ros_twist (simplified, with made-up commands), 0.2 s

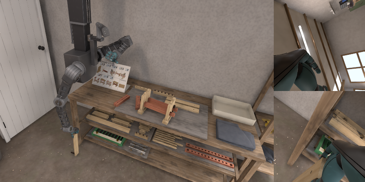R -90 -163 340, -1 -1 -100, 12 99 -1, 34, tips 15 14 124, 15 81 125, 6 45 62, -10 43 55. L 391 -264 1350, 69 -72 0, 64 61 -47, 22, tips 16 -21 124, 15 -72 125, 7 -43 74, -10 -40 66. Base. Camera 780 -1332 1811, -16 84 -52, 97 24 9

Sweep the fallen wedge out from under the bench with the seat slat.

right_twist: {linear: {x: 0.000, y: 0.000, z: 0.000}, angular: {x: 0.00, y: 0.00, z: 0.00}}
right_gripper: {position: 0.019}
right_thumb: {thumb_x: 0.000, thumb_y: 0.000, thumb_z: 0.000}
right_index: {index_x: 0.000, index_y: 0.000, index_z: 0.000}
right_middle: {middle_x: 0.000, middle_y: 0.000, middle_z: 0.000}
right_ring: {ring_x: 0.000, ring_y: 0.000, ring_z: 0.000}
left_twist: {linear: {x: 0.000, y: 0.000, z: 0.000}, angular: {x: 0.00, y: 0.00, z: 0.00}}
left_gripper: {position: 0.022}
left_thumb: {thumb_x: 0.000, thumb_y: 0.000, thumb_z: 0.000}
left_index: {index_x: 0.000, index_y: 0.000, index_z: 0.000}
left_middle: {middle_x: 0.000, middle_y: 0.000, middle_z: 0.000}
left_ring: {ring_x: 0.000, ring_y: 0.000, ring_z: 0.000}
cmd_vel: {linear: {x: -0.304, y: 0.038}, angular: {z: -0.01}}
